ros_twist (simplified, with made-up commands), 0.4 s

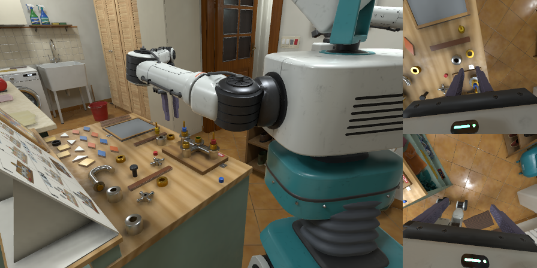R 384 -216 260, 0 0 -100, 0 -100 0, 128. L 587 350 129, 1 -2 -100, 48 -88 2, 36. Base. Camera -369 389 481, 89 -16 -42, -18 -98 -2

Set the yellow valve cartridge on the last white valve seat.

right_twist: {linear: {x: 0.000, y: 0.000, z: 0.000}, angular: {x: 0.00, y: 0.00, z: 0.00}}
right_gripper: {position: 0.128}
left_twist: {linear: {x: 0.127, y: 0.092, z: -0.041}, angular: {x: 0.30, y: -0.57, z: -0.15}}
left_gripper: {position: 0.036}
cmd_vel: {linear: {x: 0.000, y: 0.000}, angular: {z: 0.000}}
